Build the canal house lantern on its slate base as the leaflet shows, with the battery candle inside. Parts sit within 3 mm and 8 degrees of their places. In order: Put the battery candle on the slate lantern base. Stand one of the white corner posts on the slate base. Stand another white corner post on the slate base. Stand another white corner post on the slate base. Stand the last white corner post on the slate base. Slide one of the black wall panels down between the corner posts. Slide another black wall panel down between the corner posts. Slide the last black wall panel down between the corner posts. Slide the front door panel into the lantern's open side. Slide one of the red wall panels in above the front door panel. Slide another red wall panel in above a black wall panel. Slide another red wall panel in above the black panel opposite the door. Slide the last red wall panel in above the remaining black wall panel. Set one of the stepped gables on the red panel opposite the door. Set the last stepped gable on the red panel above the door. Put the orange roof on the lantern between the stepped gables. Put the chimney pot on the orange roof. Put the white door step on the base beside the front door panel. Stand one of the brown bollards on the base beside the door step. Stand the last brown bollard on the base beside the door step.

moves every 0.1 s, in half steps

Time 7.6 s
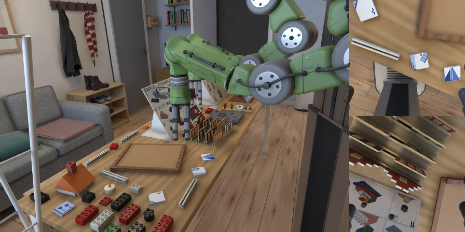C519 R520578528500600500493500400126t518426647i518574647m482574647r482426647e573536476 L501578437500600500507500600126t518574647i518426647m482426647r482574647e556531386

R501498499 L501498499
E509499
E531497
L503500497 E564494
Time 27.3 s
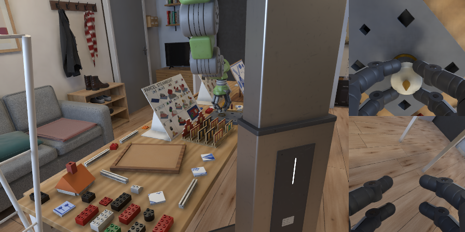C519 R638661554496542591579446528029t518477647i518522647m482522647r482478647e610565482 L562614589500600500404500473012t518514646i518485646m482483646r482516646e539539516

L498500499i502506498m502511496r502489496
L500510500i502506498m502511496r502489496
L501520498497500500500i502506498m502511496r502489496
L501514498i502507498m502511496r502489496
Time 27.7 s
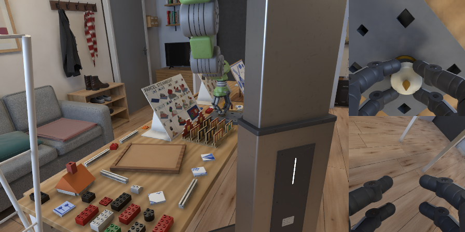C519 R638661554496542591579446528029t518477647i518522647m482522647r482478647e610565482 L562616589500600499404500473012t518514646i518485646m482483646r482515646e539538517

L501506498498498499500i502507498m502511496r502489496
L501504498i502507498m502511496r502489496
L500504497i502507498m502511496r502489496
L500504497i502507497m502511496r502489496
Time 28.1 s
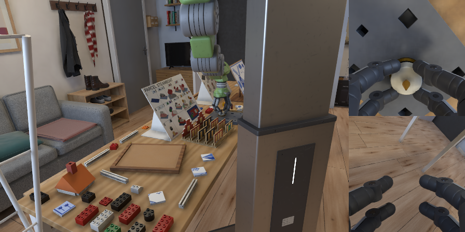C519 R638661554496542591579446528029t518477647i518522647m482522647r482478647e610565482 L563618589501600498404500472012t518514646i518485646m482483646r482515646e540538518

L498506499i502507497m502511496r502489496
L498506499i502507497m502511496r502489496
L498506499i502508497m502512495r502488495
L498508496t500493498i502509497m502514495r502487495
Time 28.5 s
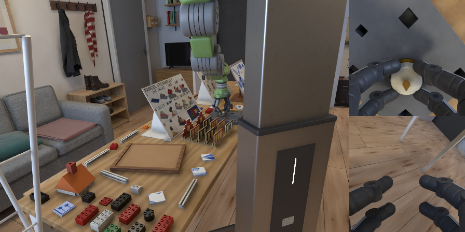C519 R638661554496542591579446528029t518477647i518522647m482522647r482478647e610565482 L563619589501600498404500472012t518514646i518485645m482484646r482515646e540538519

L498508496t500492497i502511496m502515494r502485494
Li502512496m502516494r502484494
Lt499492497i502512496m502516494r502484494
Li502512496m502515494r502484494
Li502511496m502515494r502485494
L498498499i502511496m502515494r502485494
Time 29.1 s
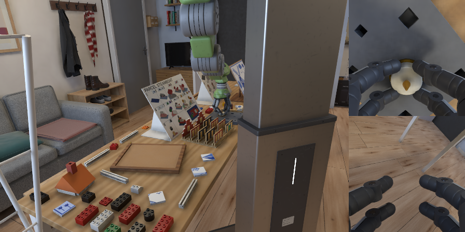C519 R638661554496542591579446528029t518477647i518522647m482522647r482478647e610565482 L563619589501600498404500472012t519513646i518486645m482484645r482515645e540538519

Li502511496m502515494r502485494
Li502511496m502515494r502485494
Li502511496m502515494r502485494
Li502511496m502515494r502485494
Li502512496m502515494r502485494
Li502512496m502515494r502485494
Li502512496m502515494r502485494
Li502511495m502515494r502485494
Lt500496499i501505498m501507498r501493498
Lt500501500i500500501m500500501r500500501
Li500499500m500499500r500501500
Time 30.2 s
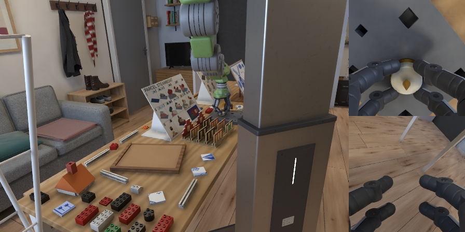C519 R638661554496542591579446528029t518477647i518522647m482522647r482478647e610565482 L563619589501600498404500472014t519514646i518484646m482483646r482516646e540538519

Lt500502500i500499500m500498500r500501500
Lt500502499i500498499m500498499r500502499
Lt500504500i500496500m500497500r500503500
Lt499512500i500489500m500489500r500511500
L500498497t499513501i500487501m500487501r500512501
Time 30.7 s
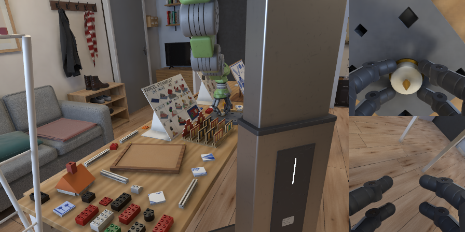C519 R638661554496542591579446528029t518477647i518522647m482522647r482478647e610565482 L563619589501600498404500472029t519523646i518478646m482476646r482523646e540538519

Lt500508501m500492501r500508501
Li500496500m500498500r500503500
hold
Li500501500
Lm500501500
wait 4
L497498495
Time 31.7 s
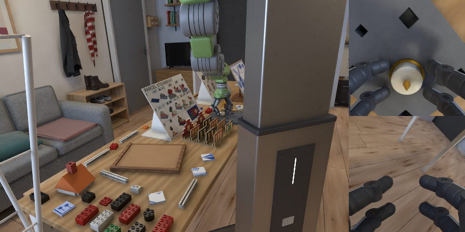C519 R638661554496542591579446528029t518477647i518522647m482522647r482478647e610565482 L563619589501600498404500472040t519528647i518472646m482472646r482528646e540538519

hold
hold
hold
hold
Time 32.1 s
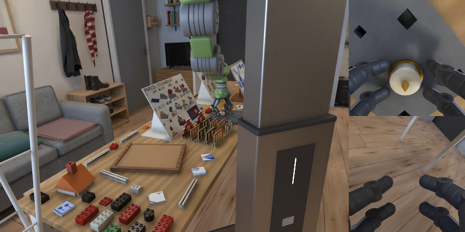C519 R638661554496542591579446528029t518477647i518522647m482522647r482478647e610565482 L563619589501600498404500472040t519528647i518472646m482472646r482528646e540538518

L497488498
L497474498
L497456498
L498440499
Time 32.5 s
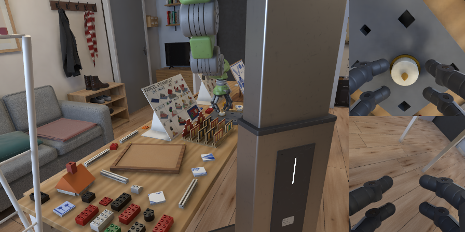C519 R638661554496542591579446528029t518477647i518522647m482522647r482478647e610565482 L562612589501600498404500472040t519528647i518472646m482472646r482528646e539537517

L491422508500502500500
L481406518t500497500i500502500m500502500r500498500
L466392521499502502500t500495499i500504500m500504500r500496500
L451382523499504502500t500495499i500504500
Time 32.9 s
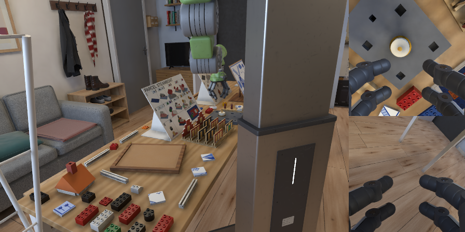C519 R638661554496542591579446528029t518477647i518522647m482522647r482478647e610565482 L557592593500600499404500473034t519524646i518474646m482474646r482526646e537530519

L436382521500508503500t500497500i500504500m500504500r500496500
L421388517502508504500t500498500
L407400511501510506500t500494499i500508498m500508498r500492498
L397406505501512506500t499500500i500501500m500501500r500499500
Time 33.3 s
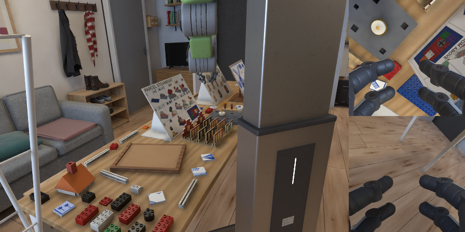C519 R638661554496542591579446528029t518477647i518522647m482522647r482478647e610565482 L540569597497600500402497480024t519520646i518480646m482480645r482521645e531519521

L390418498499512507500t500496499i500506499m500506499r500494499
L385428491499512507500t500503501i500498501m500498501r500502501
L380438482498514506500m500498501e451478497
L377446475497514508500e451484494
